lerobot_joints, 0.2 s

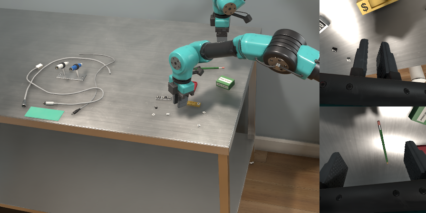R joints -5 34 93 -24 57 19, 657 -290 998, 0 0 -100, 0 100 0, 94. L joints -21 66 60 -29 60 79, 800 5 900, 12 7 -99, -68 73 -3, 18. Camera 504 1514 2192, 18 -74 -65, -98 -16 -10
{"right_j1.pos": -4.5, "right_j2.pos": 34.3, "right_j3.pos": 93.1, "right_j4.pos": -24.2, "right_j5.pos": 56.7, "right_j6.pos": 18.6, "right_grip.pos": 100, "left_j1.pos": -21.5, "left_j2.pos": 66.1, "left_j3.pos": 59.6, "left_j4.pos": -29.2, "left_j5.pos": 60.1, "left_j6.pos": 79.3, "left_grip.pos": 19}

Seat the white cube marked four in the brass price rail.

{"right_j1.pos": -4.5, "right_j2.pos": 34.3, "right_j3.pos": 93.1, "right_j4.pos": -24.1, "right_j5.pos": 56.7, "right_j6.pos": 18.6, "right_grip.pos": 100, "left_j1.pos": -20.2, "left_j2.pos": 70.2, "left_j3.pos": 49.9, "left_j4.pos": -28.9, "left_j5.pos": 67.4, "left_j6.pos": 96.9, "left_grip.pos": 19}
